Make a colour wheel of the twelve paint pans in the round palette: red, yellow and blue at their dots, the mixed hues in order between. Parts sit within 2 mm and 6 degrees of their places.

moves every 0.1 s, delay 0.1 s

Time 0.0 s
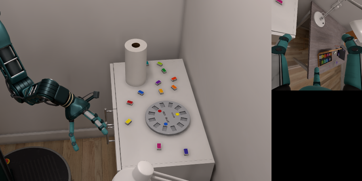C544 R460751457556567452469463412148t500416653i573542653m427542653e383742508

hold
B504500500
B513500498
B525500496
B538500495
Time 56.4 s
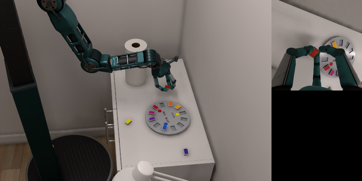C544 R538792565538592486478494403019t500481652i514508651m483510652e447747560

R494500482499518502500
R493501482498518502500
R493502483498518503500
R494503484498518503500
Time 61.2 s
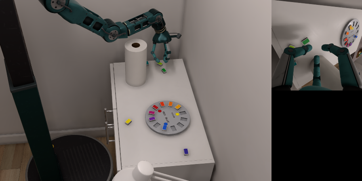C544 R533789619510586451451461422032t500476652i521512652m479512652e466729595

R488520542500493486500
R491518530500493488500
R494513519500495491500
R497507508500497496500
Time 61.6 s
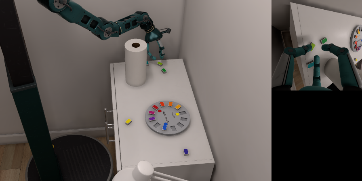C544 R529797635531582452452470417032t500476652i521512652m479512652e457731602

hold
hold
R500500499501500500500
hold
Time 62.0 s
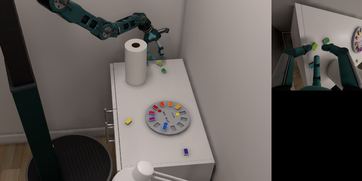C544 R529798636533582453453471417032t500476652i521512652m479512652e456731603

hold
R500500500
hold
R502505497
R505513491
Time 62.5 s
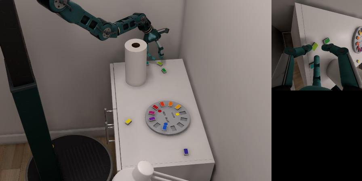C544 R529798636533582454453472416032t500476652i521512652m479512652e456731602

R507518489
R507516490500499500500
R505510494
R502505497
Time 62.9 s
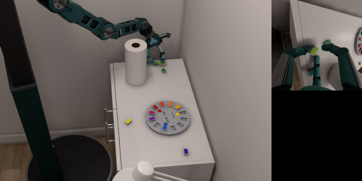C544 R531805632533582454454471416032t500476652i521512652m479512652e458730601

hold
hold
Rt500504500i497498500m503498500
hold
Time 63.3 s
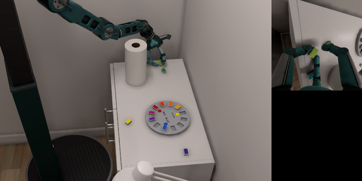C544 R532805631534582454454472416032t500476652i521512652m479512652e458730601

R500500500t500504500i497498500m504498500
Rt500503500i496498500m504498500
Rt500501500i499499500m501499500
Rt500504498i495497497m505497497
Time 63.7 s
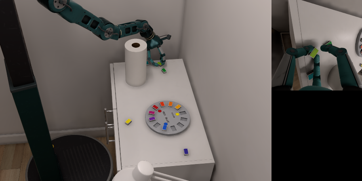C544 R532806631533582454454471416024t500480652i518510652m482510652e458730601

Rt500506497i494496496m507496496
Ri494497497
Ri496498499m507496497
hold
